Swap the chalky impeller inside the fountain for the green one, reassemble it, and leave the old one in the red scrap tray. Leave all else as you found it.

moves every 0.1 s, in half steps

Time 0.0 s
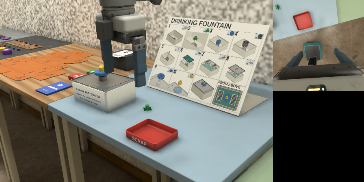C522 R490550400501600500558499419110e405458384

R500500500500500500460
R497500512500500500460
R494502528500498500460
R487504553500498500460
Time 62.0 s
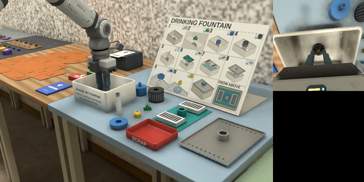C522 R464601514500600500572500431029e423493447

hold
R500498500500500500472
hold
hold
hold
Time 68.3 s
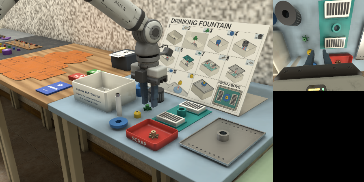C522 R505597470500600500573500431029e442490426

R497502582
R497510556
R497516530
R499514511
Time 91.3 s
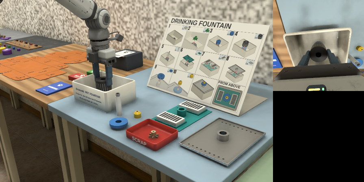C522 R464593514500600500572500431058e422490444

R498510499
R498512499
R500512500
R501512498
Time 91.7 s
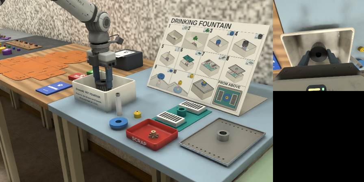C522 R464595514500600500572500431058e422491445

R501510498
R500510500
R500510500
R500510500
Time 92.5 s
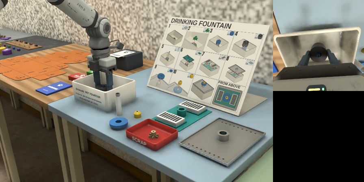C522 R464600514500600500573500431058e423493446

R500508500
hold
hold
R500500500500500500514
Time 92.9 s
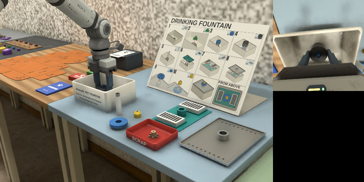C522 R464601514500600500572500431058e423493447

hold
hold
R500500500
R500490500
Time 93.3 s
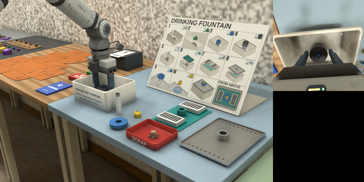C522 R464601514500600500572500431072e423493447

R500474500
R501458498
R502448496
R508446482500500500460
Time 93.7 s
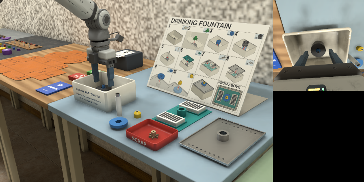C522 R464593514500600500572500431072e422490444

R517452457500500500460
R529464436500500500460
R537474418500500500462
R541484411
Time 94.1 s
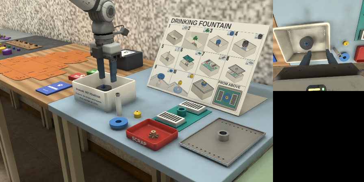C522 R471584498500600500572500431046e422482435

R541486406
R538492416
R532500431
R522508453
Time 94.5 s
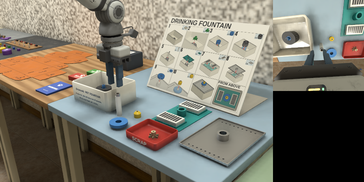C522 R479584481500600500572501431030e424476425

R511514476
R504514491
R501508498
hold
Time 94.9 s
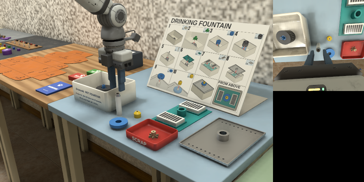C522 R480586479500600500572500431030e425477424

hold
R500512500
R500524500
R500526500
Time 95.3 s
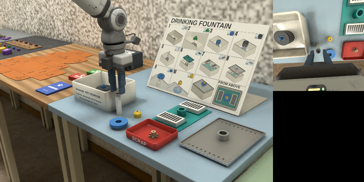C522 R480589479500600500573500431030e426478425

R498520499
hold
R500502500
R501500498500500500470
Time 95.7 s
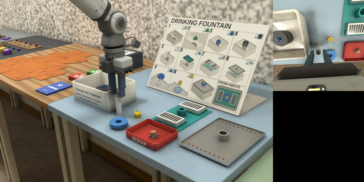C522 R479591479500600500573500431030e427479426

hold
hold
hold
hold
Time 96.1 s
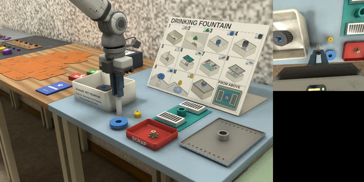C522 R480591479500600500573500431014e427479425

hold
R500496500
R499484502
R499466502
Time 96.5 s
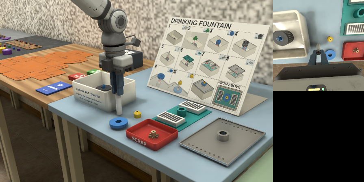C522 R480589479500600500572500431014e427478425

R498444505
R495426511
R488416527
R477418545
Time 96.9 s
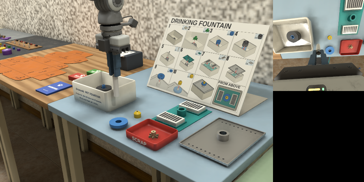C522 R478575482500600500572500431014e422474422

R471430564
R465448576
R461466585
R460480587
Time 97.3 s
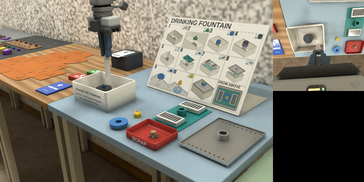C522 R471563498500600500572500431014e418475428

R464502578
R470526565
R480544544
R488550525
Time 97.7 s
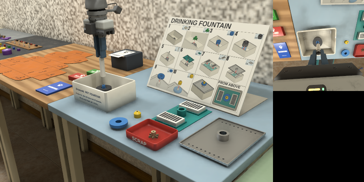C522 R464568513500600500572500431014e418482437

R494542508
R497528501
R500514500
hold
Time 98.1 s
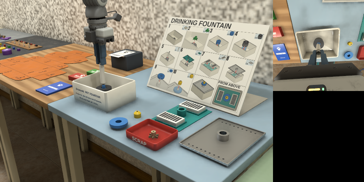C522 R464574514500600500572500431014e419484439

hold
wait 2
R501504498
R501510498
R501512498
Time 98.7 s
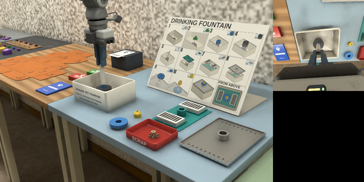C522 R464575514500600500572500431014e419484440

R501510498
hold
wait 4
R497500501
R497500503
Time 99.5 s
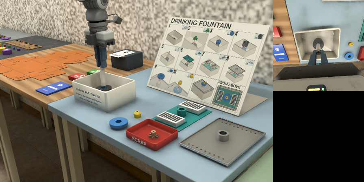C522 R464576513500600500572500431014e419484440

hold
hold
hold
R499510502
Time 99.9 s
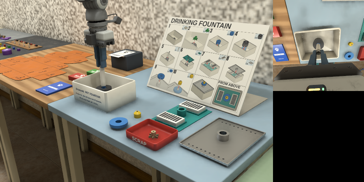C522 R464577514500600500572500431014e419484440

R499522502
R500528500
R500528500
R500532500
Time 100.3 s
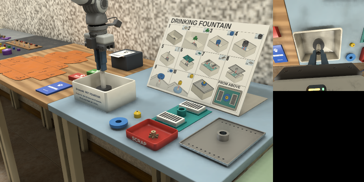C522 R464579514501600501572500431014e419485441

R500540500
R500542500
hold
hold
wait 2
